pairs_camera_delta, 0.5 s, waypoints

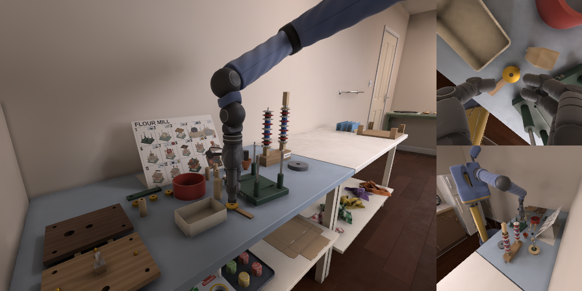R 48 163 655, 2 97 25, 10 -25 96, 46, tips 0 -35 159, 15 33 160, -15 33 160. Base. Camera 376, -1 -97 -25

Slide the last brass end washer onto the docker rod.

position x=+1 y=+15 z=+5 rotation rx=+0.0 ry=+0.1 rz=+0.2 grip=-1 thumb thumb_x=+0 thumb_y=+0 thumb_z=+0 index index_x=+0 index_y=-2 index_z=+0 middle middle_x=+0 middle_y=-2 middle_z=+0 | base forward=+0 left=+0 turn_left=+0.0
